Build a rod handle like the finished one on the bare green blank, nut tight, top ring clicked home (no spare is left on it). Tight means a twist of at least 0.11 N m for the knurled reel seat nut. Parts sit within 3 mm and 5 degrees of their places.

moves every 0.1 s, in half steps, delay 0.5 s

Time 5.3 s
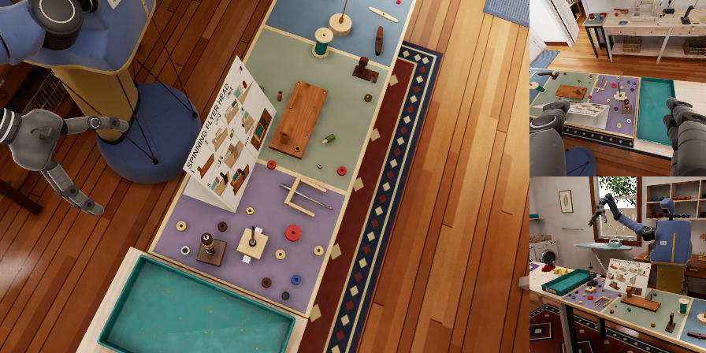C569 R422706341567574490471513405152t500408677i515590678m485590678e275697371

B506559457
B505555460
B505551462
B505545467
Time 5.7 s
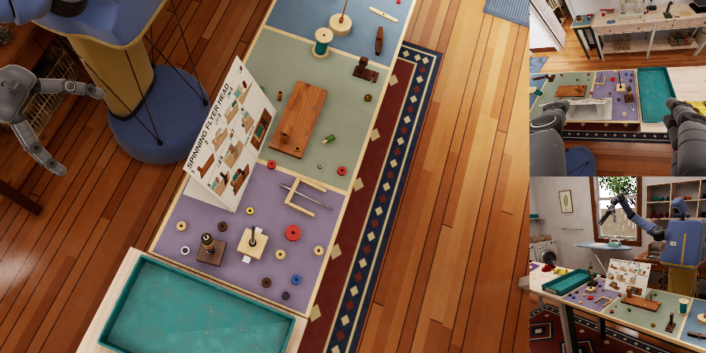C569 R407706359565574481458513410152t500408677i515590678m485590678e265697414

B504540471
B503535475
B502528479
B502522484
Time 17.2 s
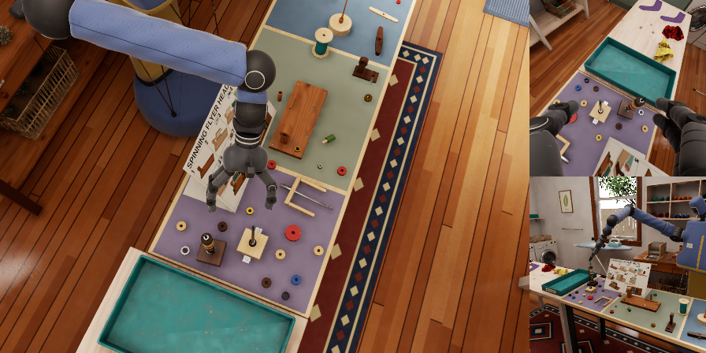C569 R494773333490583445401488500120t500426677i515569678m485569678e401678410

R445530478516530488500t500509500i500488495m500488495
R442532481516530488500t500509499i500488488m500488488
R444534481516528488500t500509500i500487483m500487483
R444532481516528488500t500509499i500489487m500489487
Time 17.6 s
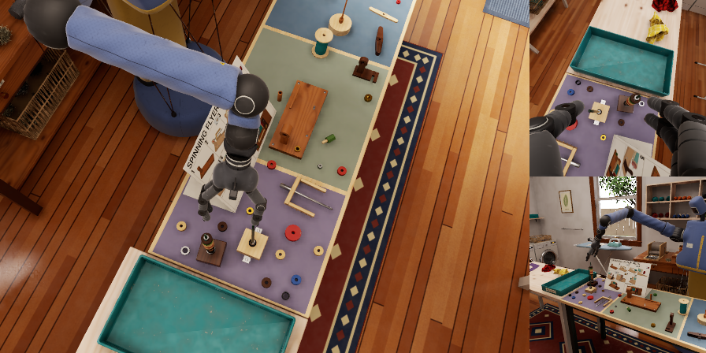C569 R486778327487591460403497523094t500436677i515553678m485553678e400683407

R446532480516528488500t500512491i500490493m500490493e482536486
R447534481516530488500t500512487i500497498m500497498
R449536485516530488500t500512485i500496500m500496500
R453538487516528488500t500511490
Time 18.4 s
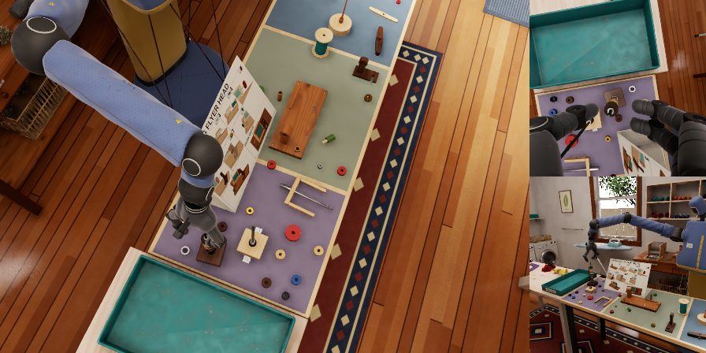C569 R464794318492599487421502561045t500462664i515529660m485529660e388698400

R467582502t500505497
R473592507i500501500m500501500e480546490
R482596513t500503499e490544490
R489598515
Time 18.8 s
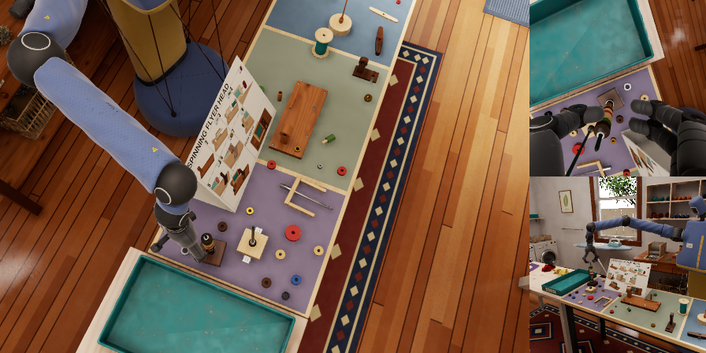C569 R454806315500600500435500576038t500466662i515526660m485526660e383706398

R492598516
R495588516
R493572515
R495550511
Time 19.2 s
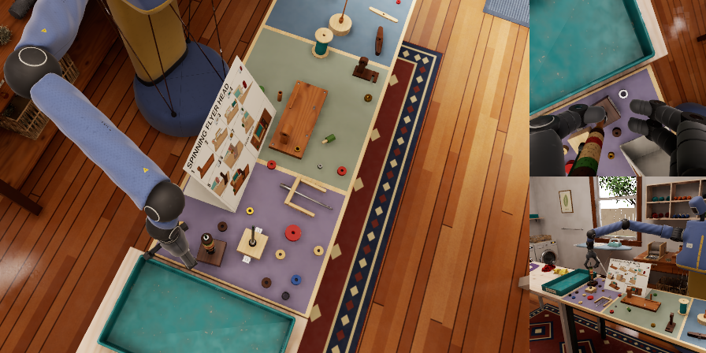C569 R450824316500600500436500577033t500471659i515527660m485527660e377715396

R499532506
R501514504
hold
hold
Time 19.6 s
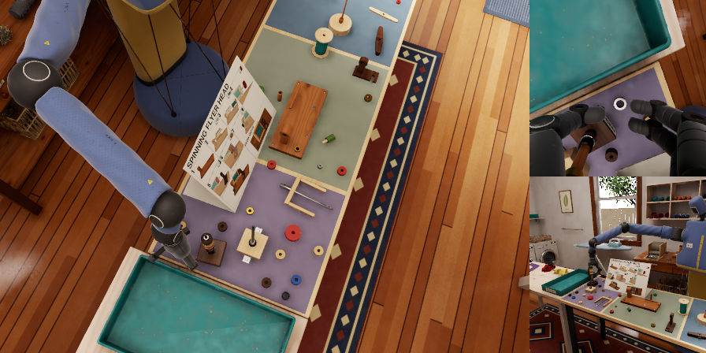C569 R448846319500600500436500577033t500471658i515527660m485527660e375725394

hold
hold
hold
R500500503
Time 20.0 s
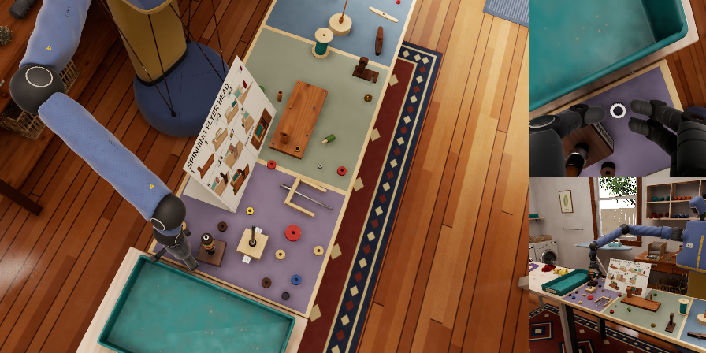C569 R448849319500600500436500577033t500471658i515527660m485527660e375727394

R501504504
R501506504
R501508504
R501508504
R502506506
R500506507
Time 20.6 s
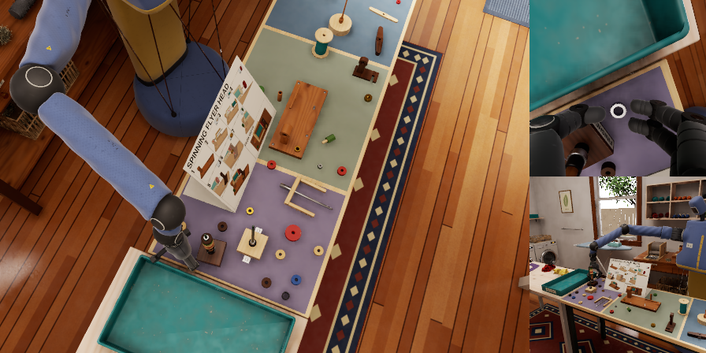C569 R448850320500600500436500577033t500471658i515527660m485527660e375727394

R499506506
R501508504
R502508503
R501506504
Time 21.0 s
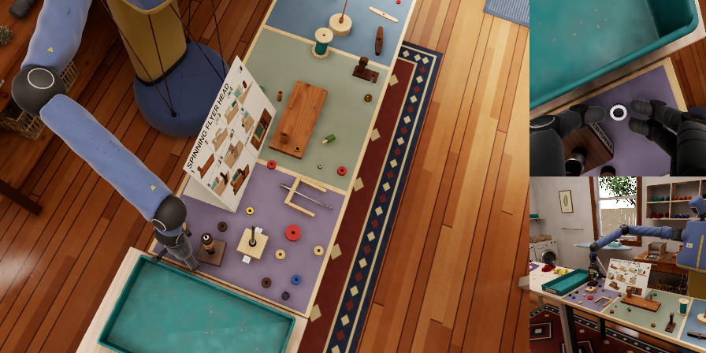C569 R449852320500600500436500577033t500471658i515527660m485527660e375729394

R500506503
R500506503e510524497
R501508504e510526497
R498510504
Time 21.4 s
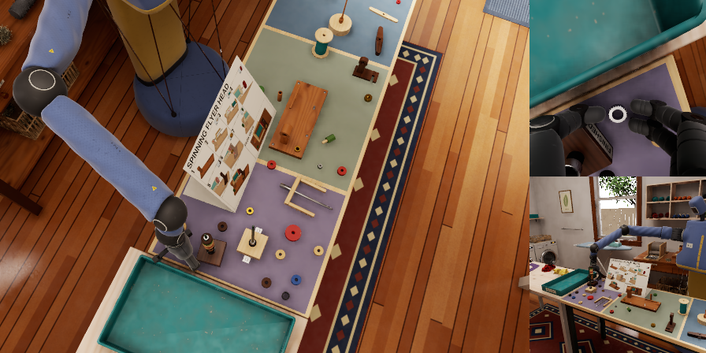C569 R449855320500600500436500577033t500471658i515527660m485527660e376730394

R500494503i500501501m500501501
hold
R500496503
hold
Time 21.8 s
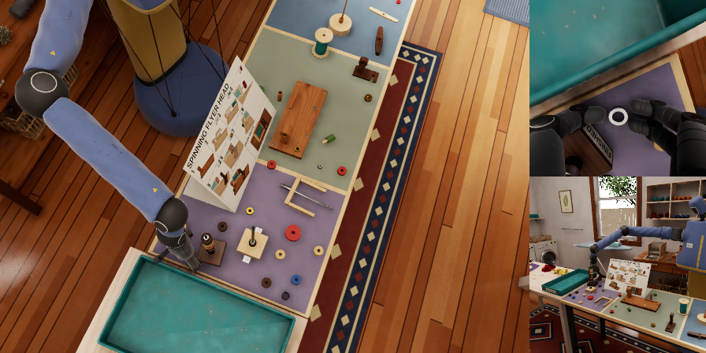C569 R449857320500600500436500577033t500471658i515527659m485527659e375732393

Rt500501501
hold
R498490504500502500500
R498482504500508500500
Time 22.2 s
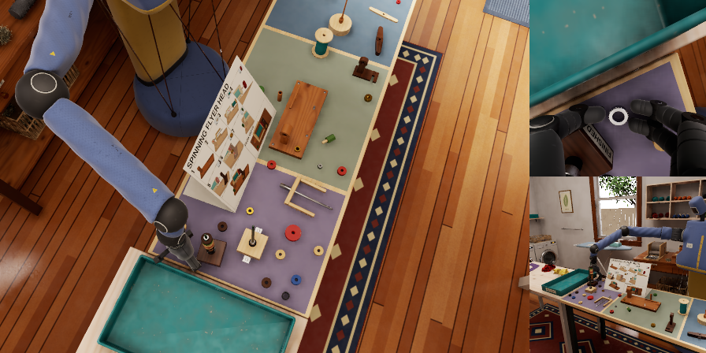C569 R449856320500600500436500577034t500471658i515527660m485527660e375732393

R498468504500516500500t500500499
R498458504500524500500
R499464506500522500500
R499486506500514500500
R498500504501508502500
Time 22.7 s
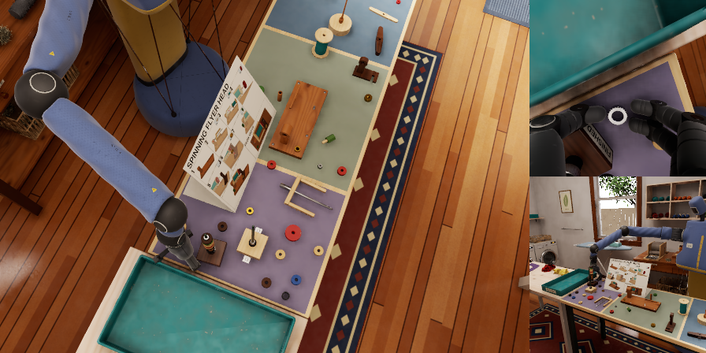C569 R449855321500600500438500579033t500472659i515527660m485527660e375732393

R500502503
hold
hold
hold
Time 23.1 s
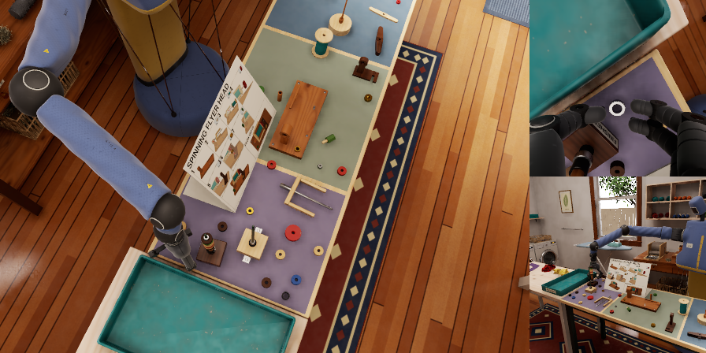C569 R448850321500600500451500587033t500472658i515527660m485527660e373730394

R498496504
hold
hold
hold
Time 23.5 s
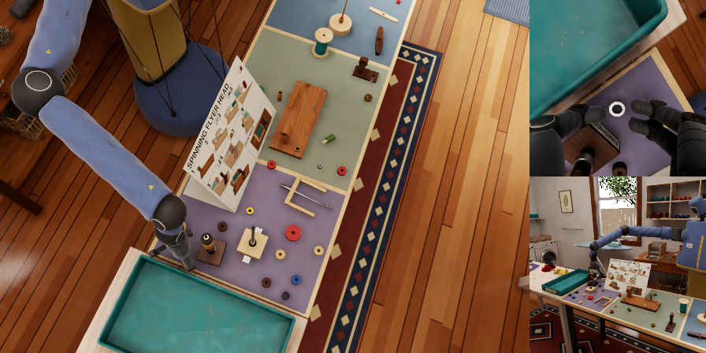C569 R449850321500600500452499587033t500472658i515527660m485527660e374731394

R500498503
R500502503
R500506503
R501506502
R501506502
R501506502e512504499
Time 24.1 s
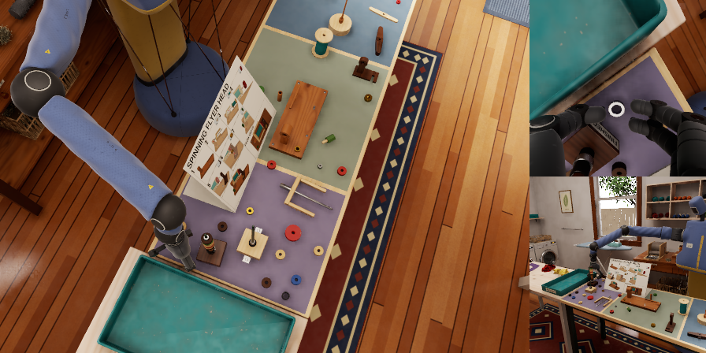C569 R448850321500600500451499587033t500472658i515527660m485527660e374731394

R500506503
R500506503
R500506503
R501506502
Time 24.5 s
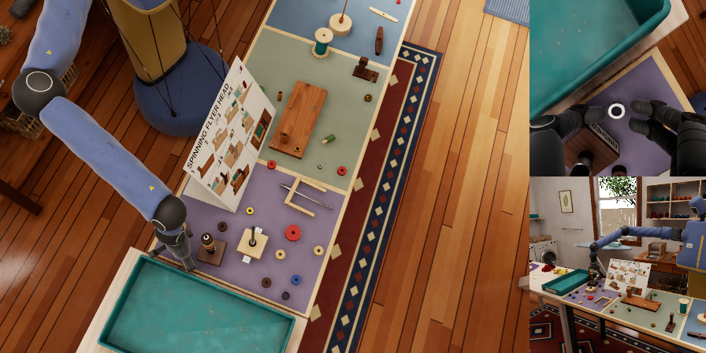C569 R448852321500600501451499587033t500472658i515527660m485527660e374732394

R500506503
R500506503
R500506503
R501506504
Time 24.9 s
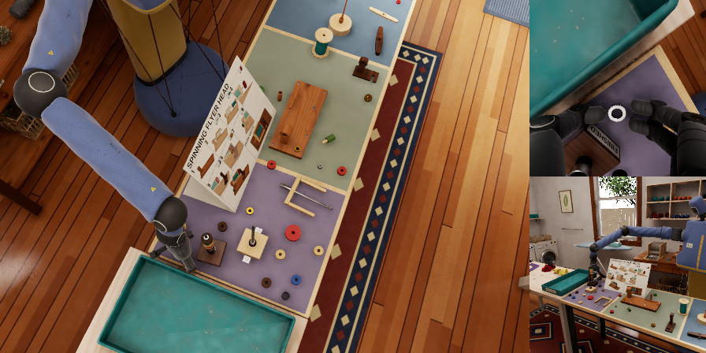C569 R448855321500600501451499587033t500472658i515527660m485527660e375732393

R500496503
hold
hold
hold
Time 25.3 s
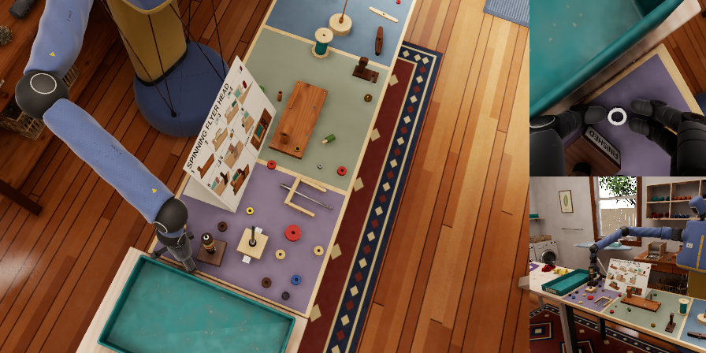C569 R448857321500600501452499587033t500472658i515527660m485527660e375733393

hold
hold
R501496504t500505500i500495500m500495500
hold
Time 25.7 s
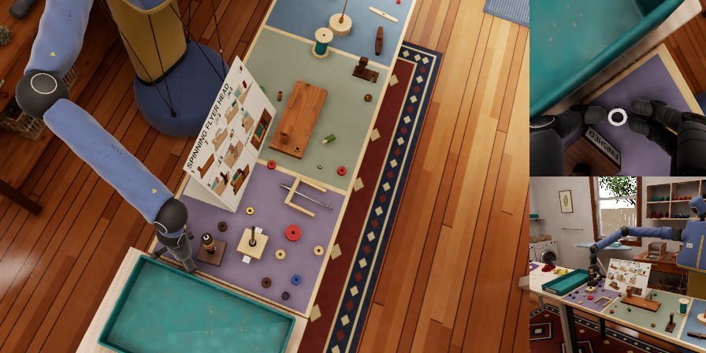C569 R448856321500600501451499587033t500471658i515527660m485527660e375733393

Ri500495500m500495500
Rt500502500i500495500m500495500
Rt500502500
Rt500498500i500501500m500500499
R500498503t500500499i500500499m500499499
Rt500501499i500499499m500498499
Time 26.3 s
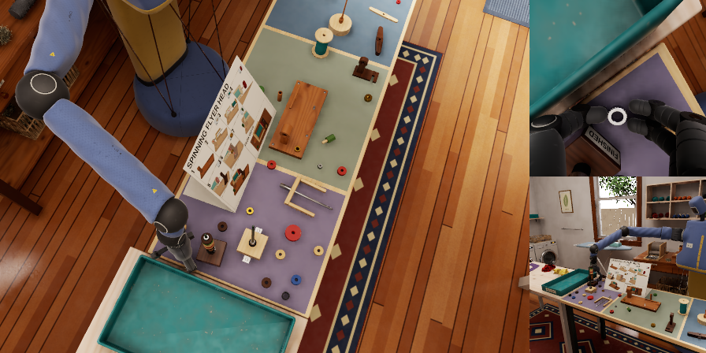C569 R449857321500600501451499587024t500476658i515523660m485523660e375733393

R500498503t500502499
Rt500503499i500497499m500497499
Ri500498500
R500498503
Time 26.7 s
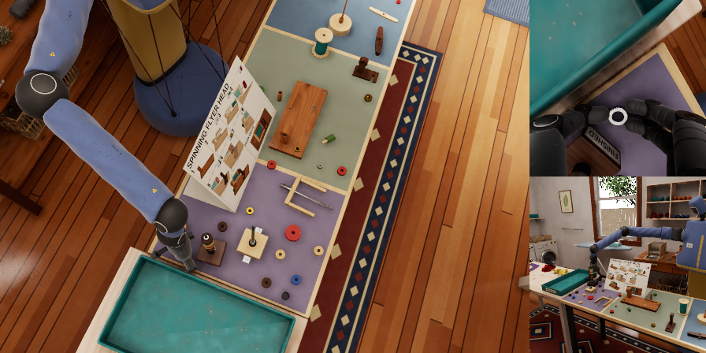C569 R449857321500600500451499587023t500475658i515521660m485522660e375733393

Ri500499500m500496499
Rt500503500
hold
Ri500499500
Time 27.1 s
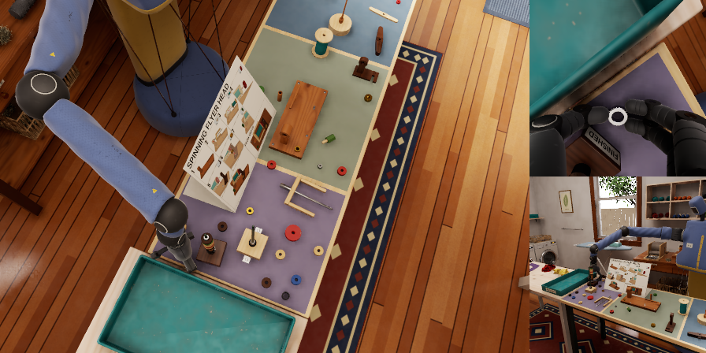C569 R449857321500600501451499587020t500477658i515518659m485521659e375733393

Rt500503499
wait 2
R498482504
R497468507
R495450511497498500500m500495499
R490436520498492501500
R485428531500482500500i500499500
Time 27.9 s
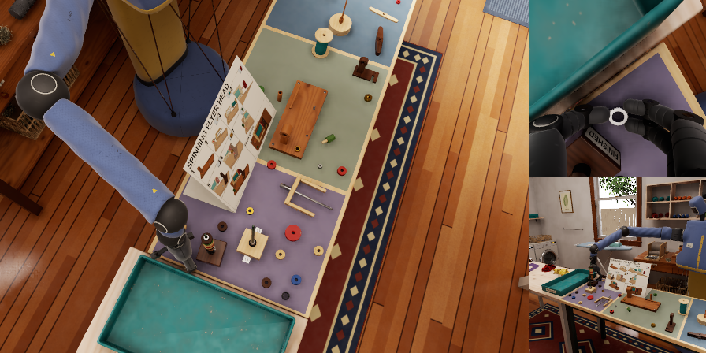C569 R449857321500600501451499587019t500477658i515517659m485521660e375733393

R482426540500474500500t500503499m500495498
R475420548501470502500
R479414552501468502500i500499500e455468513
R489412550503466500500e467468512
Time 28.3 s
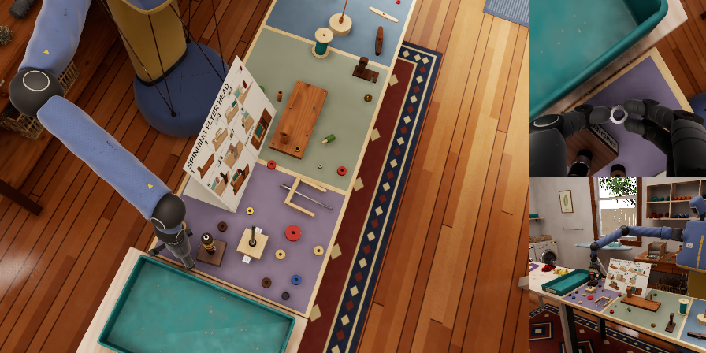C569 R447848323500600499449500586018t500478658i515517659m485520660e370729394

R501414546503466500500e484468509
R521420539501464502500e511462505
R538428532501464502500e532448504
R554432523501466502500e554448500
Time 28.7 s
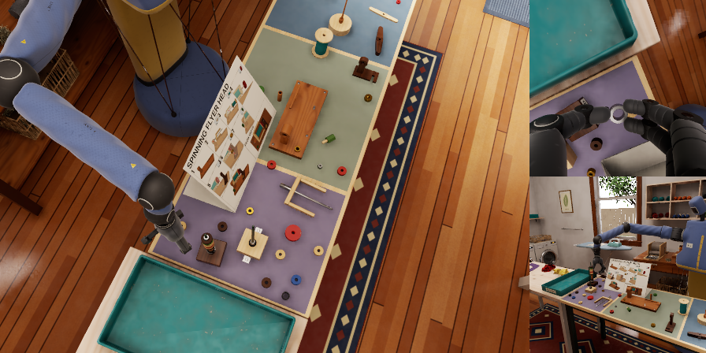C569 R443829333500600499429501571018t500478658i515517659m485520660e358722397

R568436515501466502500e566456499
R581444510501466502500e584450501
R587448504500466500500e595442505
R588452498500466500500e598454506
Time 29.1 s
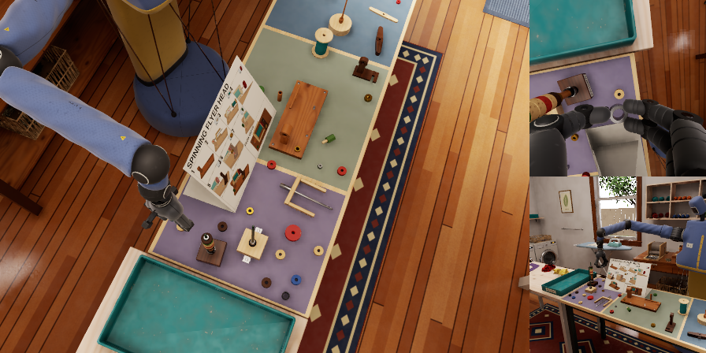C569 R448812340500600499413501549018t500478658i515517659m485520660e356713399

R589454493500466500500e601470506
R591462486500470500500e609480508
R594466479499474498500e616486510
R594470474497474500500
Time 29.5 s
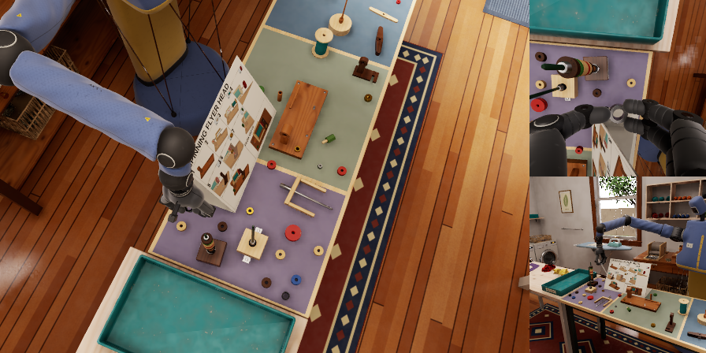C569 R463803342500600500404500529018t500478658i515517659m485520660e372701400

R591472472497474500500
R579476473499478498500
R565482478499482498500
R545488484497486500500
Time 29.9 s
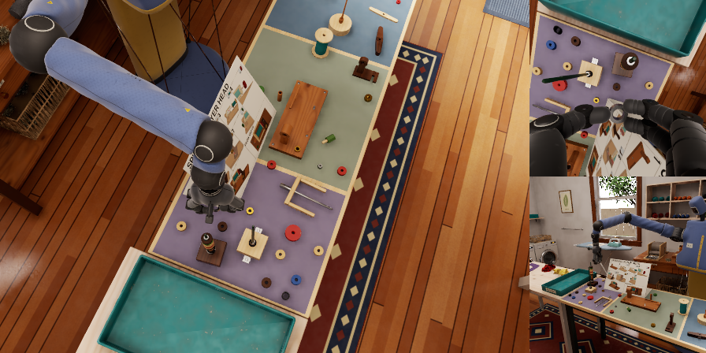C569 R486794337500600500400500503018t500478658i515517659m485520660e395694402

R529490492497492500500
R512492496
hold
hold
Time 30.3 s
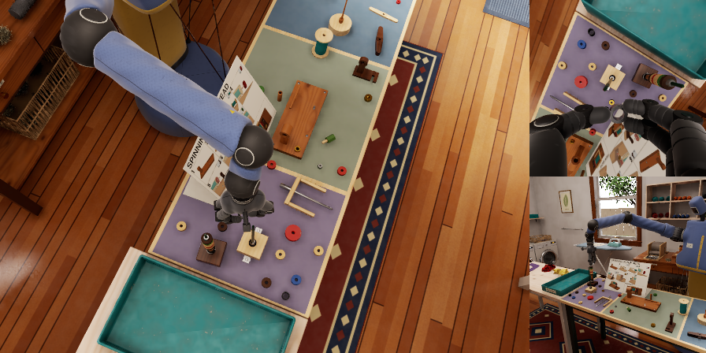C569 R502790331500600500401500487018t500478658i515517659m485520660e420694407

hold
R498508494
R497522485
R497536485
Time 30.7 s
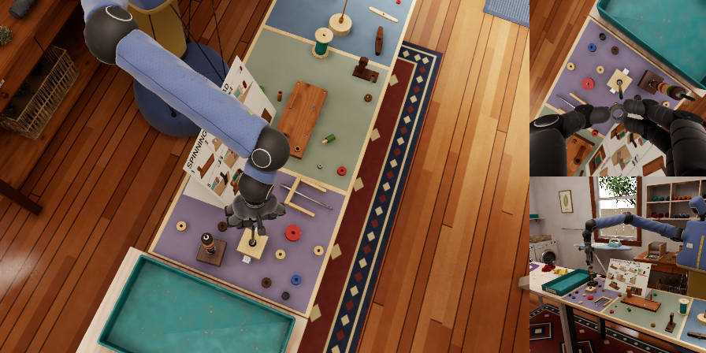C569 R505789330500600500401500485018t500478658i515517659m485520660e426695408

R499542491
R496544498
R497540502497498500500
R498536504488498501500
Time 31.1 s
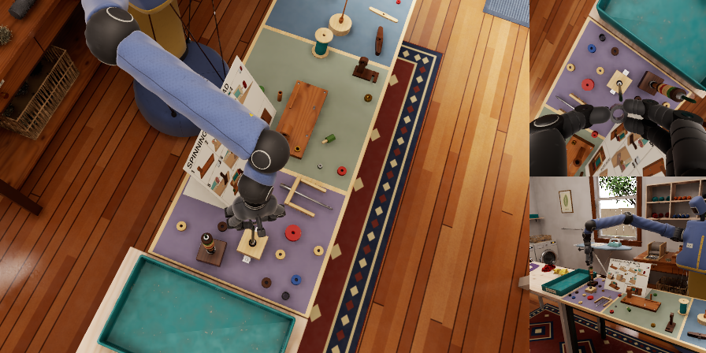C569 R505793327500600500401500485018t500478658i515517659m485520660e428697408

R498528504478500504500
R499520506469502505500
R499520506463500507500
R502518506462500505500
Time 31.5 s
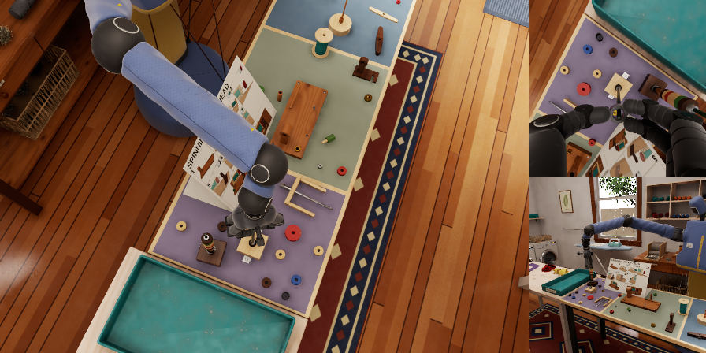C569 R505802326500600499401500484018t500478658i515517659m485520660e427702406

R501520504462500505500t500503499i500498499m500494497
R501520504463500507500e496524491
R501520504463500507500e501538487
R498522504463500507500e505538489
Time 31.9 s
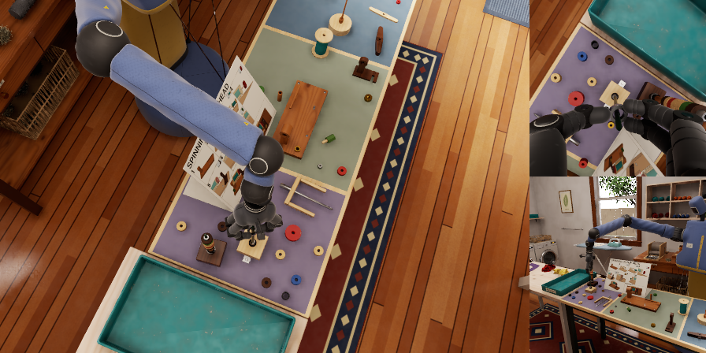C569 R504808325496598478401493485018t500478658i515517659m485520660e419700404

R500522503463500507500e516530495
R500526503465500506500
R501532502472500505500
R498552501485500503500
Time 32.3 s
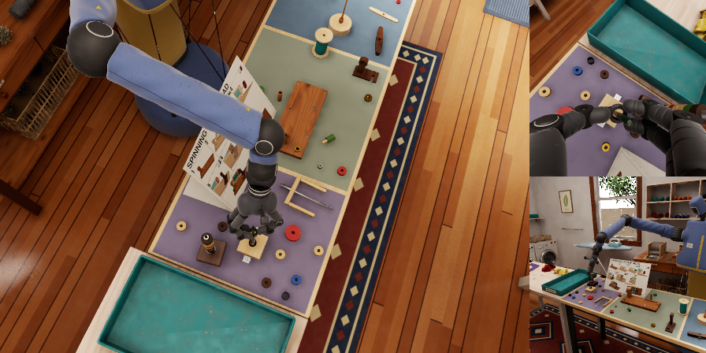C569 R505814325491586450402483489018t500478658i515516659m485520660e415702402

R498570501e517558490
R497578500e508576484
R499574498
R499558498
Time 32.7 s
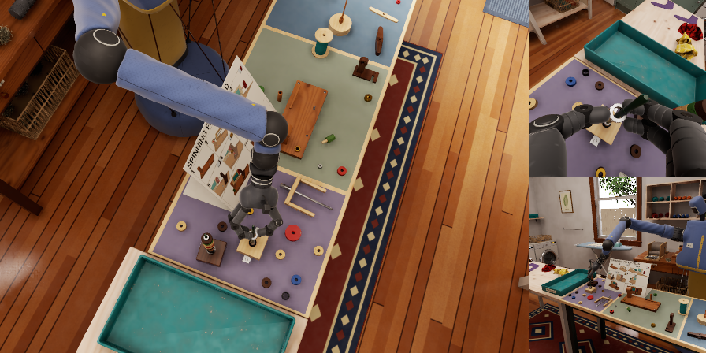C569 R505819325488573433403478493017t500478658i515515659m485520660e420707402

R499538498
R498516501
R498504501
hold
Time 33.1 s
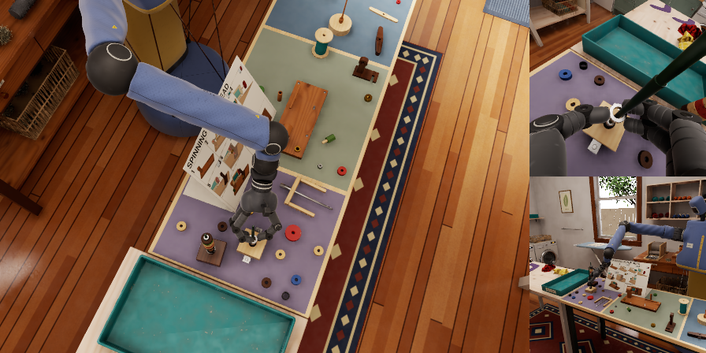C569 R505837325488572431403477493017t500477658i515515659m485520660e422719400

hold
hold
R500498503
R497500507
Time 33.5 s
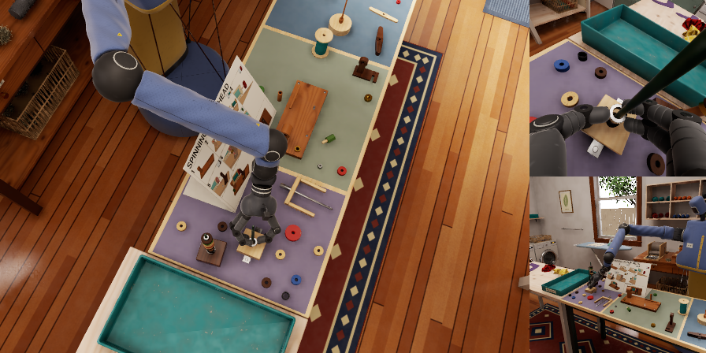C569 R504840325488572431403477493017t500477658i515515658m485520660e423722400

R497502507
R499502506
R501502504
R501504504e502526496
R500502503
